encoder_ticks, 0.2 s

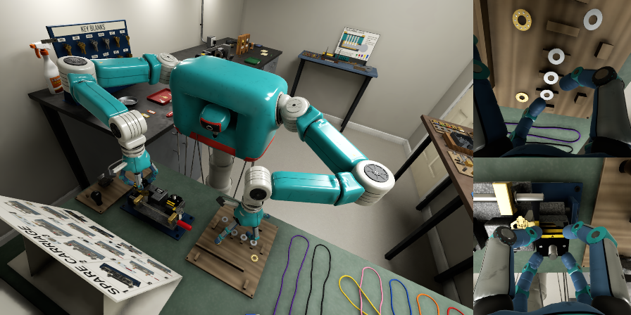R joints 90 39 -80 102 -86 83 35, 421 -85 115, 0 -1 -100, -70 -71 1, 38, tips 0 -25 123, 26 0 123, 0 27 123, -26 0 123. L joints 59 69 -62 124 -98 86 -55, 370 275 59, 0 0 -100, -53 -85 0, 27, tips 0 20 111, 97 0 108, 0 -20 111, -95 0 110. Torso joints 499. Base. Camera 750 343 661, -73 -26 -64, -43 89 14
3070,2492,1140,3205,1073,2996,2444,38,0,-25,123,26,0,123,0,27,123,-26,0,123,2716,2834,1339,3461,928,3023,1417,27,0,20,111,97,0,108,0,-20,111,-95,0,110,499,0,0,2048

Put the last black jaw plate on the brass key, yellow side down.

3069,2492,1140,3205,1073,2996,2444,40,0,-26,123,28,0,123,0,29,123,-27,0,123,2716,2834,1339,3461,928,3022,1417,27,0,20,111,97,0,108,0,-21,111,-97,0,107,499,0,0,2048
